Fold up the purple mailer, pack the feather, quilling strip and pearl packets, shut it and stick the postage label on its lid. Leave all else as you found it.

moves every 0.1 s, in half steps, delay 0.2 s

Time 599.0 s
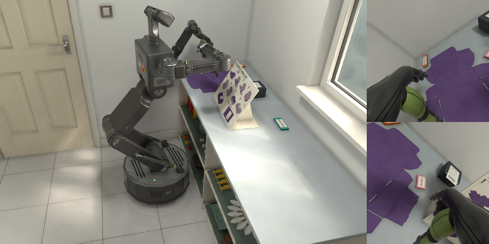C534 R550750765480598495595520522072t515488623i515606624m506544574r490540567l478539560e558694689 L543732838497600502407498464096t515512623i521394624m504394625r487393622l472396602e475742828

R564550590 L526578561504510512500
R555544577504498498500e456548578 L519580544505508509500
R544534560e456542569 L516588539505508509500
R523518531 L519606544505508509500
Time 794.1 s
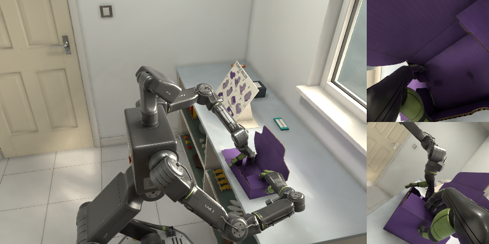C534 R595766514482581556476441577040t515519624i521574625m505573625r488569622l472571609e546746439 L576777561470595504416475452096t515523617i525383617m501382619r488383616l472388597e525700606

R497512506472500490500t500503500i500499500 Li485506501m512504501
R497514506472500490500t500507499i500496500m499499500e514478497 Lm513504501
R498514505473498492500t500507499 Li484506501
R497516504476500493500 Li483507501
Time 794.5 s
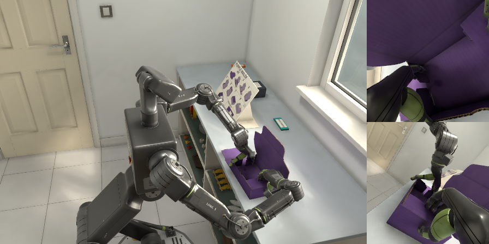C534 R595769515488592538472460587039t515520624i521574625m504573625r488569622l472571609e549743438 L576777561470595503416475452096t515523617i525383618m502383619r488383616l472388597e525700606

R496518502478500493500t500506500i500497500m500496500r500498500l500498500 Lm513503500
R497518499478500493500 Li482507500m514503500
R497516499481500494500t500505499i500497499m500496499r500497500l500498500 Lm514503500
R497512499489500497500t500505499i500497499m500497499r500497500l500497500 Li481507500
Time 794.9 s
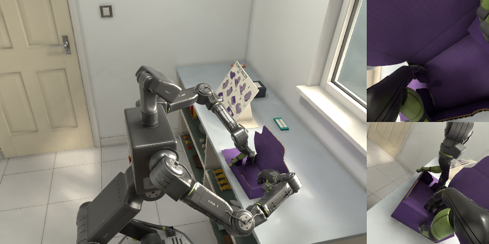C534 R595772515493597521471478593032t515524624i521570625m504571625r488568622l472570609e551739438 L576777561470595503416475452096t515523617i525383618m502384619r488383616l472388597e525700606

Ri500497500 Li480508501m514503501
Rt500505499m500498500
Rt500506499i500497500r500498499 Li479508501
Rt500508498i500497499m500498500 Li478508500m514503500
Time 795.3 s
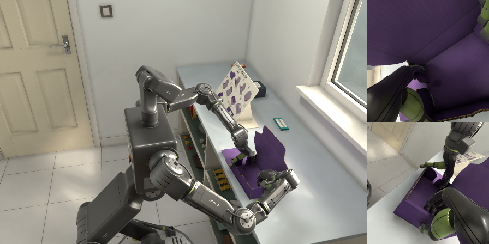C534 R595773515496599514470485594027t515526624i521568625m504568624r488566622l472567609e552738439 L576777561471596503416475452096t515523617i525383618m503383619r488383616l472388597e525700606

Rt501509498i500496499m500498500l500499500 Lm515503500
Rt501510498i500496499m500497500
Rt501511498i499495500
Rt501512497i499494499
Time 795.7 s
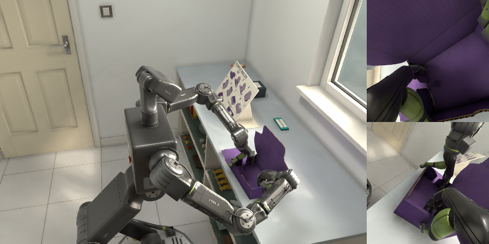C534 R595774515496599514470485594024t515528623i521566624m504567625r488565621l472566609e552738439 L576777561471596502416475452096t515523617i525383618m503384619r488383616l472388597e525700606

Rm501497499l500499500 Li478509500
Rt500507498i500497499m500498499
Rt500504500i500498500m500499500
Rt500503500i500499500r500501500 Lm515502500
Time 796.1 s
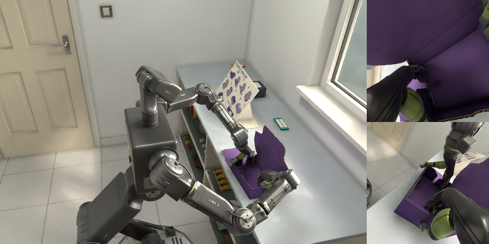C534 R595774515496599514470485594021t515529623i520565625m504566625r488565621l472565609e552738439 L576777561471596502416475452096t515523617i525383618m504383619r488383616l472388596e525700606

R498502501497498499500t501508499i500496499m500498500r500500501 Li478509501
R498506501495498498500t501515496i500493498m500496499r500499500
R499510498492500498500t502520494i500490497m500495498r500498499
R499510498490500499500t502520493i500490497r500497499
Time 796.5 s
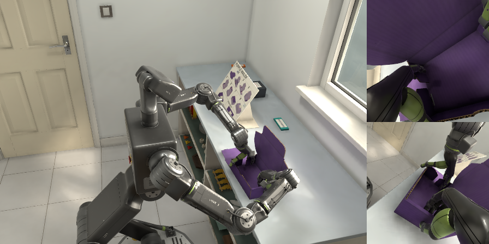C534 R595774515496599512470487594022t515529624i521565625m504566625r488565622l472565609e552738439 L576777561471596502416475452096t515523617i525383618m504383619r488383616l472388596e525700606

R497510499492500498500t502520494i500489497m501494498l501498500
R497512499492500498500t501519493i499488496m501493498
R498516496493500499500t502520493
R500518496493500499500t502521492i499487496r500498500l500499500
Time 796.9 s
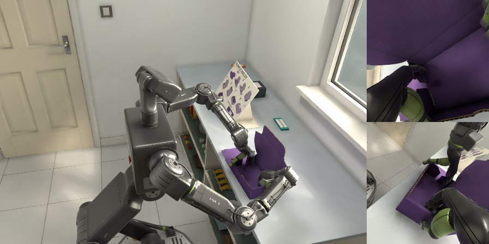C534 R596774514499600506470494595015t516533623i521563624m504564624r488563621l472564609e553736439 L576777561471596502416475452096t515523617i525383618m504383619r488383616l472387596e525700606

R499520494t502522492
Rt502523491i500486496r500498499
R499520494496500502500t503525490i500487496r500497499
Rt503526489i499486496 Li478510500
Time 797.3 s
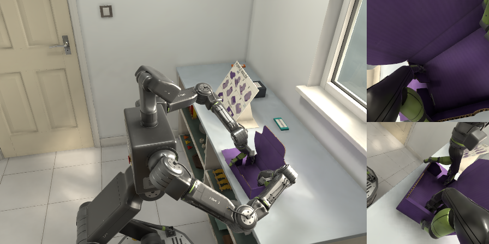C534 R596774514500600503470497595015t516533623i521563624m505564624r487563621l473562609e554736440 L576777561471596502416475452096t515523617i525383618m504383619r488383616l472387596e525700606

Rt503527488i499485495m500493497r500498500
Rt503528488
Li478510501
R499520494t501515495i499492498m500496499
Rt500499500i499500500m500500501r500500499
Rt500498500i500502500m500502500r500502500l500502500 Lm514504501
Rt500496500i500504500m500504500r500505500l500505500
Rt500492500i501507500m500507500r500508501l500510500
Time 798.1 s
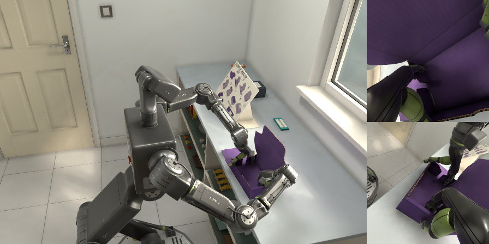C534 R596774514500600503470497595016t516533623i521564625m505564624r487563621l473562609e554736440 L576777561471596502416475452096t515523617i525383618m504383619r488383616l472387596e525700606

Rt500490501i500508501m500508501r500509500l500510500 Li478510501
Ri500507501m500507501r500506500l500507500 Lm514503500
Rt500497501i500504500m499505501r500502500
R497506504
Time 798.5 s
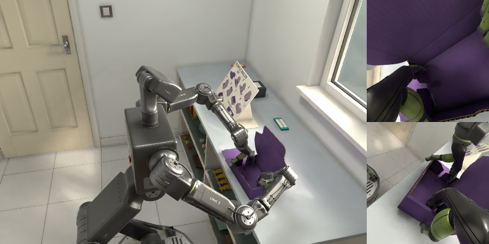C534 R596777513499600502470498595033t515524623i521572625m504572625r487571621l472572609e553736440 L576777561471596502415475452096t515523617i525384618m505383619r488383616l472387596e525700606

R496516509 L492510498
R495518512t500505500i500498500m500499500l500498500 Lm513502500
Rt500508499i500496500m500497499
Ri500496500
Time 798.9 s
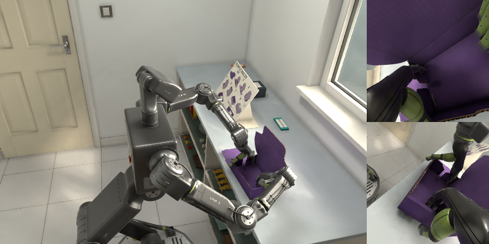C534 R595779514499600502470498595041t515521624i521577625m504577626r487574621l472575609e553737441 L576777561471596502415475453096t515523617i525384618m505384619r488383616l472387596e525699606

R499500498t500507498i500495499m500497499l500498500 Li478509500m513502500
Rt500508498i500495499m501497499
Rt501508498i500495499r500499500
Rt501509498m500498500
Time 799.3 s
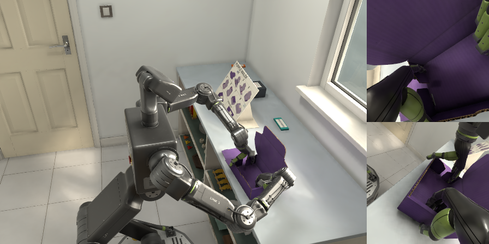C534 R595780515499600502470498595034t515525624i521574625m504575625r487573621l472572609e553738441 L576777561471596502415475453096t515523617i525384618m505383619r488383616l472387596e525699606

Rt501510498i500495499m500498500 Lm513502500
Rt501511498m500498500r500499500
Rt501512497i500495499m500497499l500499500
Rt501514497i499494500m500497500r500499500
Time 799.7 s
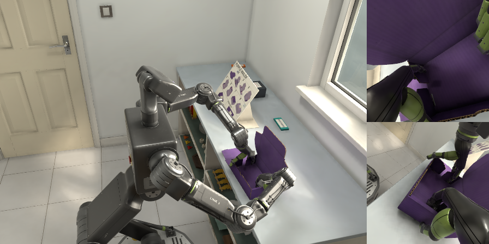C534 R595780515499600502470498595030t515527624i521572625m504572624r487572621l472571609e553738441 L576777561471596502416475453096t515523617i525384618m505383619r488383616l472387596e525699607

Rt501515496i499494499r500499500l500498500 Li478509501m512502500
Rt501516496i500493499m500497500r500498500
Rt501518495i500492498m500496499l500498500
Rt502519494r500498500 Li478508500
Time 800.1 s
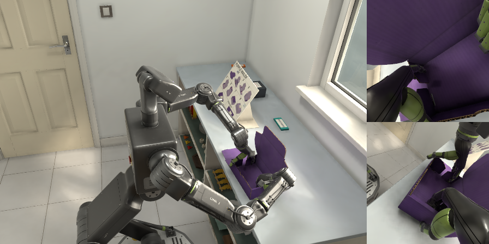C534 R595780514499600501470498595026t515529624i521569625m504570625r487571621l472570609e553738441 L576777561471596502416475452096t515523617i525384618m504383619r488383616l472387596e525699607

Rt502520494i500491498m500496499r500498500
Rt502521493
Rt502522493i500491498m500496499r500498500
Rt502523492i499491498r500498500
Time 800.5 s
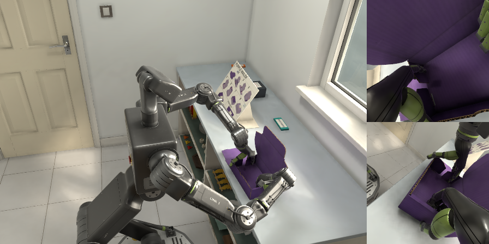C534 R595780514499600501470499595024t516529624i521568625m504568624r487568621l472568609e553738441 L576777561471596502416475452096t515523617i525384618m504383619r488383616l472387596e525699607

R497496504i499490498m500496499r500498500
R498494501t502524491i499490497r500497500
R499492498t502525491i500489497
R501490497t503527490i500486496m500493498r501496499l500497500
R501490497t503527490i500485496m500492498
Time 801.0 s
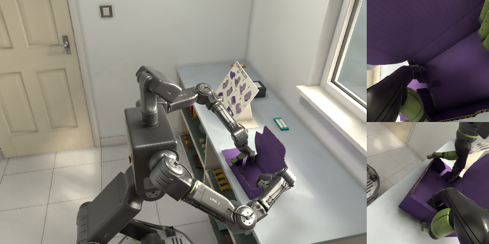C534 R595780514499600501470498595023t516530624i521568625m504568625r487567621l472568609e553738441 L576777561471596502416475452096t515523617i525384618m504383619r488383616l472387596e525699607

R501490497t503528488i499484495m500491497r500495499
R499488498t503528488i499484495m500492497r500496499l501498500 Lm511502500
Rt503527488i499485495m501492497r500496499
Rt503527488i499485495r500496499l500498500
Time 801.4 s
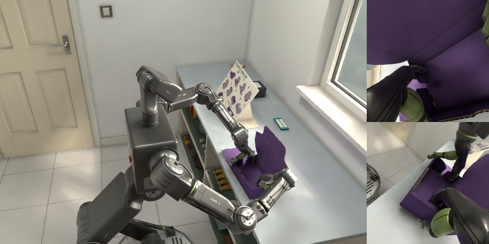C534 R596780513499600501470498595015t516535623i521565625m504565624r488564621l472566610e553737440 L576777561470596502416475453096t515523617i525384618m504383619r488383616l472387596e525699607

R499490507t502525488m500496499r500498500l500498500
Rt502526487i500487495m500495499r500498500l500497500 Lt502501501i478508500
Rt502528486i500485495
Rt503529485m500494498r500498500l500498500
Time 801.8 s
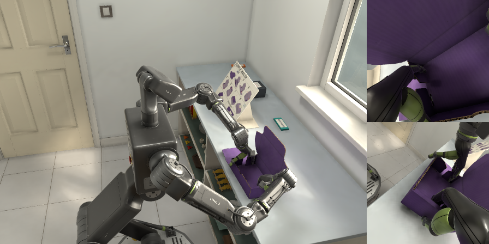C534 R596780512499600501470499595004t516540622i520559623m505560622r488560620l472563610e553737440 L576777561470595502416475453096t514523617i525384618m504383619r488383616l472387596e525699607

R498494505t503531484i499483494m500493498r500498499l500498500 Lt503499500
R498500505t503532482m500492497r500497499l500498500 Lt502498500
R497504504t503533481i499482492m500491497 Lt503499500i478509500
R499506503t503534481i499481492 Lt503499500
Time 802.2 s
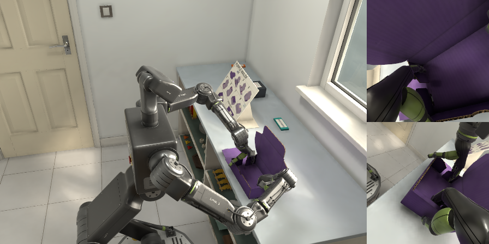C534 R596780512499600501470499595004t516540623i521559624m504559623r488559621l472560610e553737440 L576777561470595502416475453096t513524617i525383618m504383619r488383616l472387596e525699607

R498510501t503535480 Lt501500500i478509500
R497514499t503536479i498481491m501491496r501497499 Lt499500500
R497514499
hold
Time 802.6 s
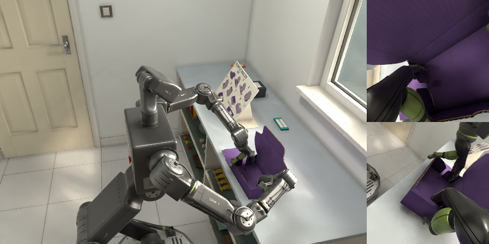C534 R596780512499600502470498595003t517540623i522558624m504558623r487559620l472559609e552738440 L576777561470596502416475452096t517522617i525383618m504383619r488383616l472387596e525700606

Lm511503501
Li478510501
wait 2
R498510501t502530484i500484493m500492496r500498500
R498508501t501522490i500488496m500494498r500499500
R498504501t500508497i500496499m500498499 Lm512503501
R498502501t500499500i499501500m500501500r500501500l500501500
R498502501t500499500i499502500m500502500r500502500l500502500
R497500499i500501500m500501500r500501500
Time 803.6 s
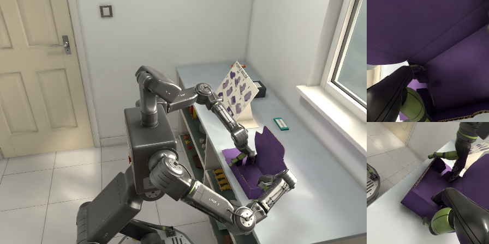C534 R595780512499600502470498595004t516540623i521559625m504559624r488559621l472559609e552738440 L576777561471596502416475452096t515523617i525384618m504383619r488383616l472387596e525700606

R497498499t500499500i500502500m500502500r500503500l500503500
R498496501t500494500i500505500m500505500r500503500l500507500
R500494500t499491500i500506500m500506501r500504500l500507500 Lm512504500
Rt499492501i501503501m500503502r500503501
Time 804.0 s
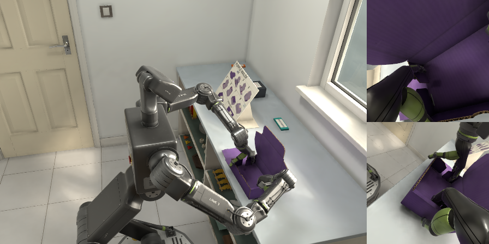C534 R595780512499600502470498595009t516537623i520561625m504561624r488561621l472561610e552738440 L576777561471596502416475452096t515523617i525384618m504383619r488383616l472387596e525699606

R499496498r500503501 Lt500501500
hold
hold
Lm512501501
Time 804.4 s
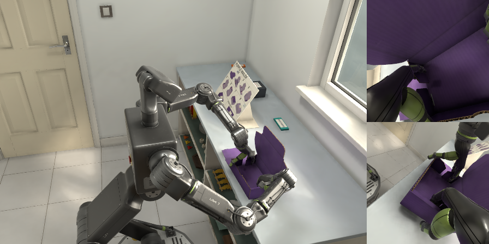C534 R595780512499600502470498595023t515528624i521566625m504566625r488565621l472568610e552738440 L576777561471596502416475453096t515523617i525384618m504384619r488383616l472387596e525699606

Lt500499500
Lt499499500m512501500
Lt500499500
R499500498
hold
R499498498
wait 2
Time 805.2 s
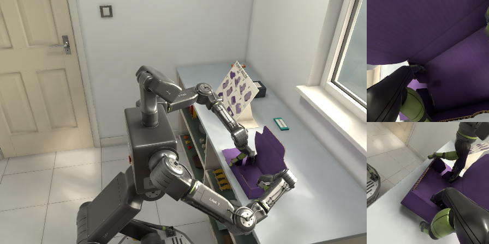C534 R595780512499600502470498595023t515528624i521566626m504565625r488566622l472568610e552738439 L576777561471596502416475452096t515523617i525384618m504383619r488383616l472387596e525699606

R494486497499502498500t500498500i500502500m500503500r500503500l500502500 Lm512503500
R490474494497504499500
R492458493
R497442495497502499500t500497500i500503500m500502500r500502500l500503500
R498428496 Li478510501m512501501
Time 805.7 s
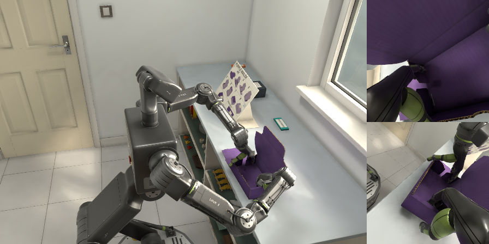C534 R594776511500600500471499596027t515526624i521567626m504568625r488569622l472570610e552737438 L576777561471596502416475452096t515523617i525384618m504384619r488383616l472387596e525699606

R500426496
R503452485
R507484476
R506506481 Lm512503500
